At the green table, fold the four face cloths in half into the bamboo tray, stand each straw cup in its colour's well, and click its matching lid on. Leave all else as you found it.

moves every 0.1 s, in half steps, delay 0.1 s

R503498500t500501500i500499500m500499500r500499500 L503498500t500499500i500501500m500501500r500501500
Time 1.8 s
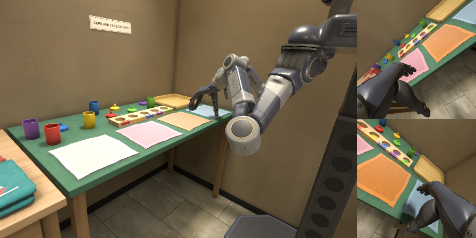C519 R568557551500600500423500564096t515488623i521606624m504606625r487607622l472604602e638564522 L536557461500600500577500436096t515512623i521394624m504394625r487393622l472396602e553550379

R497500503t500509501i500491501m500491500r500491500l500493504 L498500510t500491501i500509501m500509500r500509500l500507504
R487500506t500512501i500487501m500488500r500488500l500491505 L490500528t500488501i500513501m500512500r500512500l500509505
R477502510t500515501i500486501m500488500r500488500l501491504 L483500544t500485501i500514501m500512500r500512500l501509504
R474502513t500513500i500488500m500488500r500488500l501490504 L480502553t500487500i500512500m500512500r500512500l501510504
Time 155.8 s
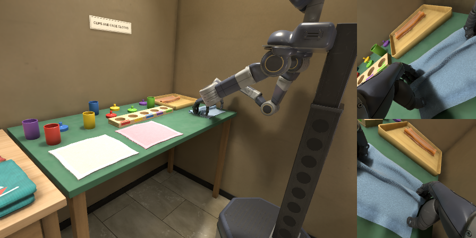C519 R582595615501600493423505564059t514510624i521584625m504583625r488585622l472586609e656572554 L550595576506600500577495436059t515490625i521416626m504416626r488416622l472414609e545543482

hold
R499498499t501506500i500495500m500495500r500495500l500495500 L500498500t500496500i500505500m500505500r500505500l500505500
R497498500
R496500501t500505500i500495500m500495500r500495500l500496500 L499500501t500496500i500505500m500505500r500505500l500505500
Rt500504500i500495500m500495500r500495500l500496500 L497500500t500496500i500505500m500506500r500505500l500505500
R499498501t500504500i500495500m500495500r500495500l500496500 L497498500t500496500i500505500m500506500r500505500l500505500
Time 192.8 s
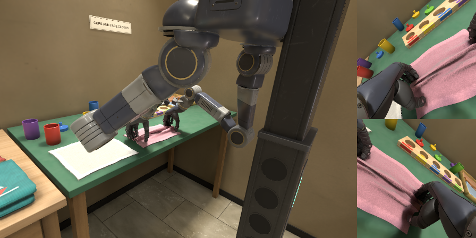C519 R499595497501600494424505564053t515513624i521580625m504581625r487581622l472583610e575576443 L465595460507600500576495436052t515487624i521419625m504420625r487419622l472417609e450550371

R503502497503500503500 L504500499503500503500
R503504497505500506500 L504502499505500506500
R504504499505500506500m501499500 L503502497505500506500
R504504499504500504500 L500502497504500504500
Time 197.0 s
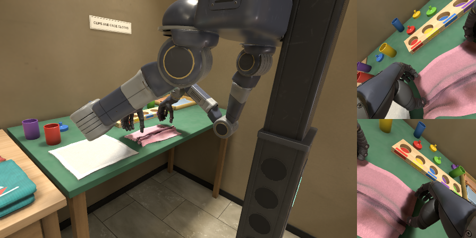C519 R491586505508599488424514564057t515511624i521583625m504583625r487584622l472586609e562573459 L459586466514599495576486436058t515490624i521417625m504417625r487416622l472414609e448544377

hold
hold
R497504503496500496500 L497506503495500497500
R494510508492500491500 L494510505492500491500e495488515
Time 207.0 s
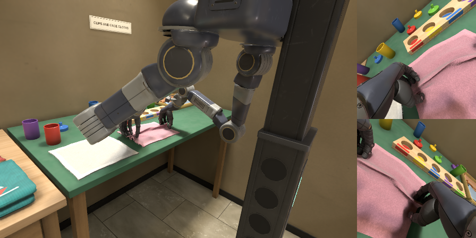C519 R492595504502600492424506564035t515523625i521571626m504575626r487568622l472569609e568575451 L454595469508600499577493436032t515478624i521432625m504430626r487434622l472433609e450547377

R501502499497500497500t500505500m500494500r500495500l500495500 L509500492t500495500i500506500m500506500r500506500l500505500
R501502499t500505500i500494500m500494500r500495500l500495500 L509502492499500499500t500495500i500506500m500506499r500505499l500505500
R501504499t500505500i500494500m499493499r500495500l500495500 L509500492t500495500i500506500m500507499
R501504499499500499500t499505500i500494500m499498499r500495500 L510500491t500495500i500506500
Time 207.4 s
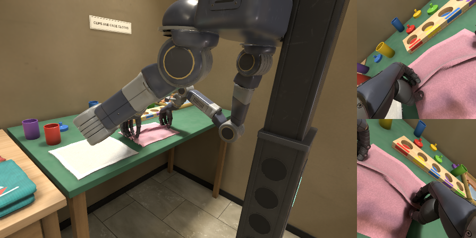C519 R492595505503600491424508564022t516529625i521562626m504570626r487561622l472562609e568575452 L456595468509600498576492436018t515471625i521439626m504437626r487442622l472440609e450547376

Rt499505500 L510500491499500499500t500495500m500505500r500501500
R501502499497500497500t500505500 L509500492t500494500m500504500
Rt501507498i500493498m500498500 L507500493t499498500i500504499m500501500r500503500l501503500
Rt502521492i499485495m500493499r500499500l500499500 L506500495499500499500t501484495i499512496m500505498r500507500l501507500e497494500
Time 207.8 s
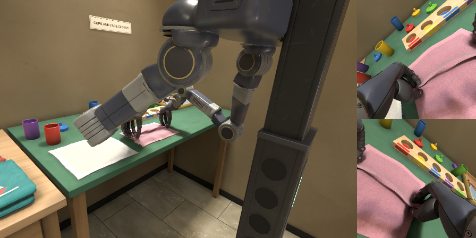C519 R491595505504599490424509564014t515535625i521559626m504569625r487557622l472559609e567575453 L458595467510599497576491436010t516467625i521442626m504441626r487443621l472441609e450548375

R501502499t504532484i498478491m501489497 Lt502474489i499518493m500509496l500507500
Rt504531483i498479490m501490497r500499500l500499500 Lt502478491i499515495m500508497
Rt504528485i496479491r500498500l500498500 Lt501483494i499512496m501505498
Rt503524488i494481492 L501500499t500487496i499510497m501504499r500501500
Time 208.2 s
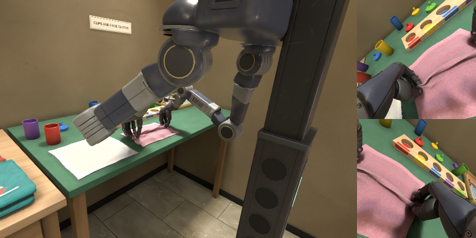C519 R491595505504599490424510564000t515544622i525556626m505560623r487556622l472558609e567575453 L458595466510599497576490436004t516463624i521445626m503444625r487449622l472448609e450547375

Rt503521490i495482493m500497499r500498500l500498500 Lt500489497i499509497m501503499r500502500l500501500
Rt502518492i493484494m500498500r500498500l500498500 Lt499492497i499508497m500503499
Rt502514494i494486495 Lt499493498i499507498r500502500l500501500
Rt505512496i499486495m500499500 Lt499494498i500506498m500502499
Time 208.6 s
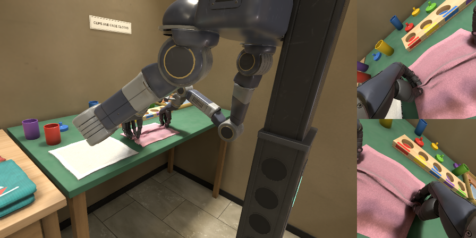C519 R491595504504599490424510564000t512544622i521555626m504560624r487553622l472555609e567575453 L458595466510599497576490436005t516465625i521445626m504444625r487451622l472449609e450547375

Rt505509497i499488496m500499500r500499500l501499500 Lt499495499i500505499
Rt504507498i498490496m499500500 Lt499495499
Rt503504499i498491497 Lt499496499i500504499m500501500
R500492500t504503500i499492498m500501501 L501492499501500501500l501501500
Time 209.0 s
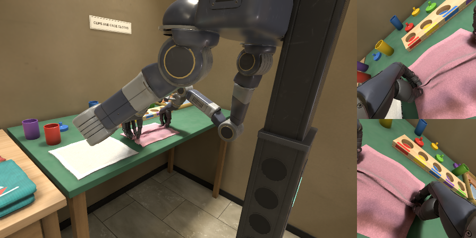C519 R491595504504599490424510564000t512543622i522555626m504561624r487552622l473554609e567575453 L458595466510599497576490436006t516466625i521446626m504444625r487452622l472449609e450547375

R501482499503500503500t504502500 L501482499503500503500
R503474500504500504500l500499500 L501474499504500504500
R504470499504500504500t504503500i499493498r500499500 L503468497504500504500
R501464499504500504500t504502500 L503464497504500504500t499496499
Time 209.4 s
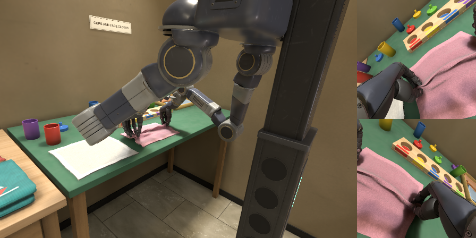C519 R491591505503600492424507564003t512541623i522554627m504562625r487552622l473554609e567575453 L458591466508600499576493436006t516466625i522446627m504444626r487452622l473450609e449546375

R501462499504500504500t504501500i499494498r500499500l500499500 L501462499504500504500
R501460499505500506500r500499500 L501460499505500506500e489486502
R501458499505500506500 L501458499505500506500e487484504
R501456499504500504500 L501458499504500504500e490486504
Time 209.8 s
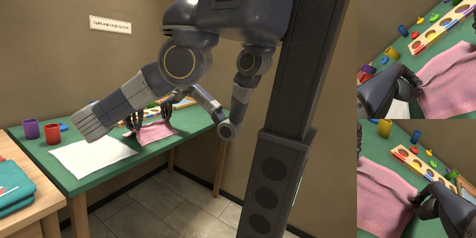C519 R491584505499600495424503564004t512538624i522553626m504562625r487551622l473553609e566574454 L458584466505600502577497436006t516466625i522446627m504444626r487452622l473450609e448545375

R500456497504500504500t503503500 L503456497504500504500e491486505
R501458499505500506500i499497499 L503458497505502506500e493486507
R501458499505500506500 L503458497503500506500e493486507
R501460499504500504500l500499500e492494521 L503460497504500504500e492484509
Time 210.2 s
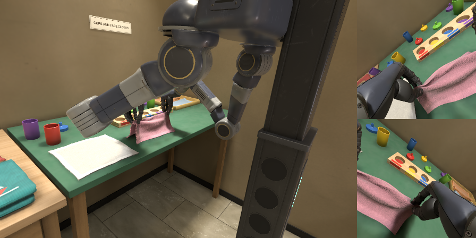C519 R491575505495600499424497564005t511537625i522552626m504562625r487551622l473553609e564574457 L458574466501600505576503436006t516466625i522446627m504444626r487452622l473450609e446542376

R501462499503500503500r500499500 L501462499504500504500
R501464499503500503500i500497499 L500466497503500503500
R501468499503500503500 L503468497503500503500
R501472499503500503500 L503472497
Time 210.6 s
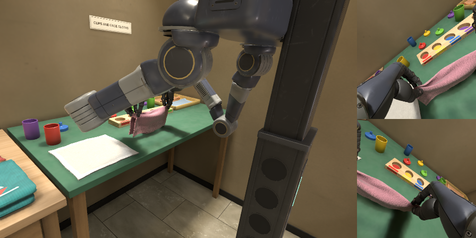C519 R491565505492600501424493564005t511537625i522552626m504562625r487550622l473552609e561572462 L458565466498600508576507436006t516466625i522446627m504444626r487452622l473450609e444538378

R501478499 L501478499501500501500
R501488499 L501488499
L501496499
hold
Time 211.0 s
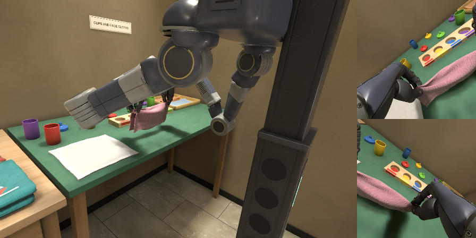C519 R491562505491600502424492564005t512537625i522552626m504562625r487550622l473552609e560572463 L459562466497600509576508436006t516466625i522446627m504444626r487452622l473450609e444537379

R501498499
hold
L501498499501500501500
hold
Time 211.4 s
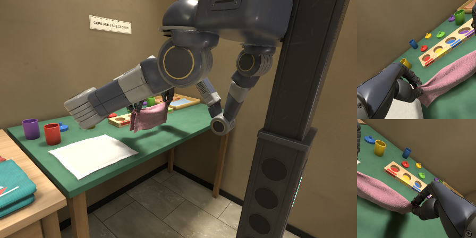C519 R491562505491600502424492564005t512537625i522552626m504562625r487550622l473552609e560572463 L459562466497600509576508436006t516466625i522446627m504444626r487452622l473450609e444537379

hold
hold
hold
hold
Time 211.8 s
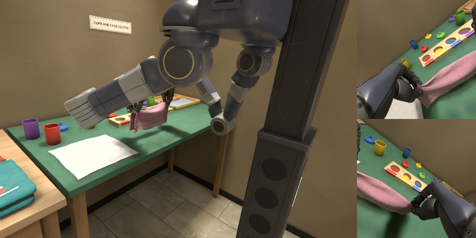C519 R491562505491600502424492564005t512537625i522552626m504562625r487550622l473552609e560572463 L459561466496599509576509436006t516466625i522446627m504444626r487452622l473450609e444537379

hold
hold
hold
hold
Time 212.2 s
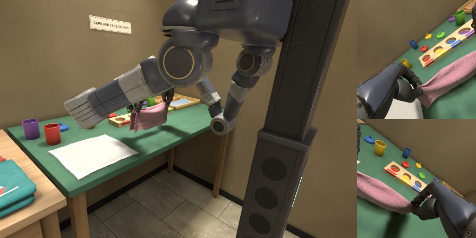C519 R491562505491600502424492564005t512537625i522552626m504562625r487550622l473552609e560572463 L459561466496599509576509436006t516466625i522446627m504444626r487452622l473450609e444537379

hold
hold
hold
hold
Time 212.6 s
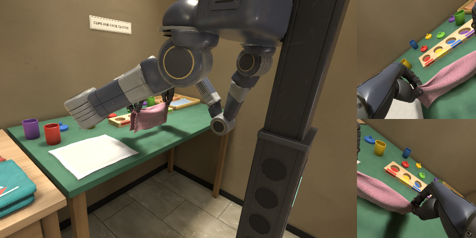C519 R491562505491600502424492564005t512537625i522552626m504562625r487550622l473552609e560572463 L459561466496599509576509436006t516466625i522446627m504444626r487452622l473450609e444537379

hold
hold
hold
hold
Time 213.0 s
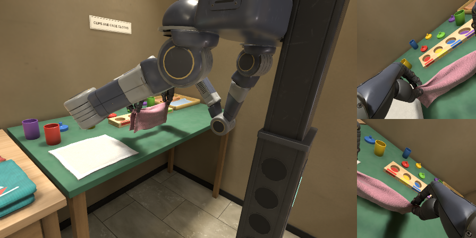C519 R491562505491600502424492564005t512537625i522552626m504562625r487550622l473552609e560572463 L459561466496599509576509436006t516466625i522446627m504444626r487452622l473450609e444537379

hold
R501498499 L503498500
R507492505501500501500 L507494505
R512484513503500503500 L511490512501500501500
R516476518503500503500 L516486518503500503500
R519472521503500503500 L520482522503500503500
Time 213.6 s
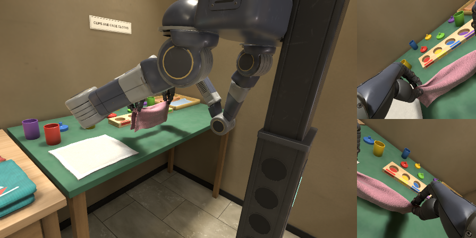C519 R493560507490599503424490564005t512537625i522552626m504562625r487550622l473552609e559571465 L460560468495599510576510436006t516466625i522446627m504444626r487452622l473450609e444536383

R520472522501500504500 L520482522503500503500
R520472522503500503500 L520482522503500503500e504482531
R517476519503500503500 L517484519503500503500
R513480515 L515488514503500503500
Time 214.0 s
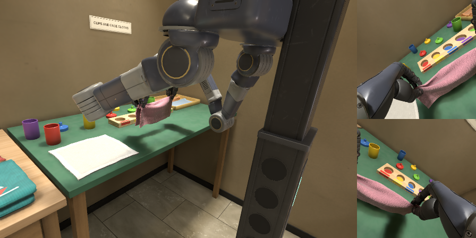C519 R496554512487599505424487564005t512537625i522552626m504562625r487550622l473552609e558569468 L464556474493599512576513436006t516466625i522446627m504444626r487452622l473450609e445533390

R508488506501500501500 L508492506
hold
hold
hold
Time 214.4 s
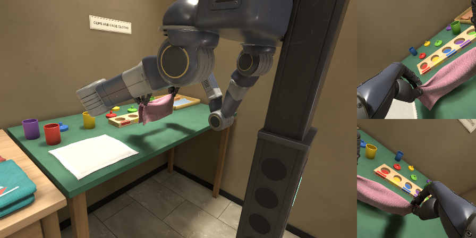C519 R498552514486599506424486564005t512537625i522552626m504562625r487550622l473552609e558569469 L465555475492599512576514436006t516466625i522446627m504444626r487452622l473450609e446532391

hold
hold
R501498499
hold
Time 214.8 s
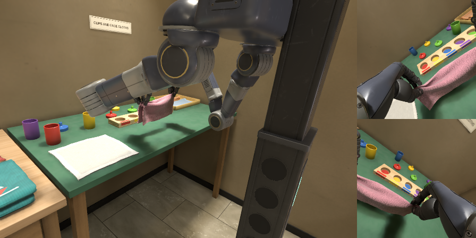C519 R498552514486599506424486564005t512537625i522552626m504562625r487550622l473552609e558569469 L465555475492599512576514436006t516466625i522446627m504444626r487452622l473450609e446532391

B501499500
B502494500
B505487500
B507479500
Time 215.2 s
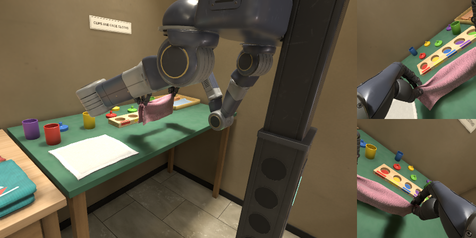C519 R498551515487599506424486564005t512537625i522552626m504562625r487550622l473552609e559569472 L465555476492599513576514436006t516466625i522446627m504444626r487452622l473450609e447532394

B510472500
B512465500
B515459500
B517454500
